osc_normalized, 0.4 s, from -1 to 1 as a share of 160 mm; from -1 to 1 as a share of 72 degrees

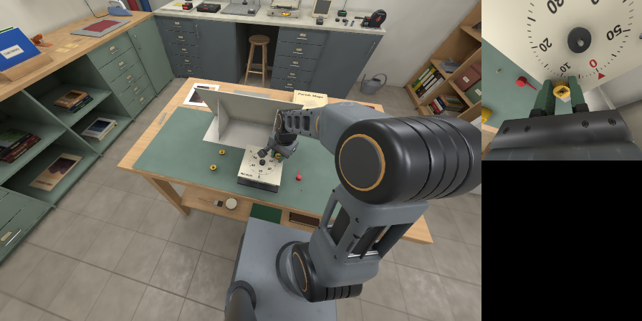R 421 130 97, 0 0 -100, 49 87 0, 26. Camera 9 184 630, 55 14 -83, 25 -97 0

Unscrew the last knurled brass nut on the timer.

[-0.004, 0.000, 0.005, -0.001, 0.002, 0.104, 0.13]
